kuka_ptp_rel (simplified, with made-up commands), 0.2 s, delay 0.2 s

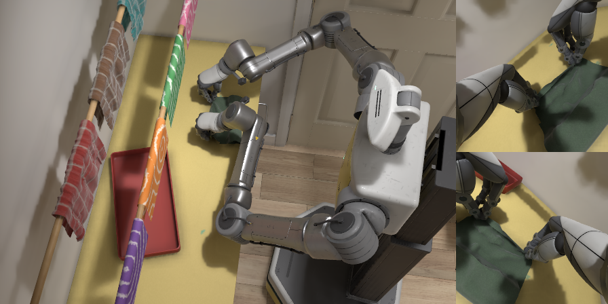R joints 28 61 -41 113 48 -54 30, 619 -305 795, -2 5 -100, 92 39 0, 0, tips 17 44 136, 26 54 136, 7 55 136, -11 52 131. L joints 53 4 -70 92 12 -92 85, 582 -165 796, 2 -5 -100, -100 4 -2, 0, tips 18 -45 134, 25 -52 135, 8 -54 136, -11 -51 132. Torso joints 675. Base. Camera 265 745 2441, 13 -46 -88, -96 -27 0

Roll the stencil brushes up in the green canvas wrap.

R: PTP_REL {A1 -2.25, A2 0.19, A3 1.27, A4 2.06, A5 -4.06, A6 0.83, A7 2.38}
L: PTP_REL {A1 -0.32, A2 0.31, A3 -0.88, A4 1.51, A5 -2.09, A6 -0.16, A7 0.64}
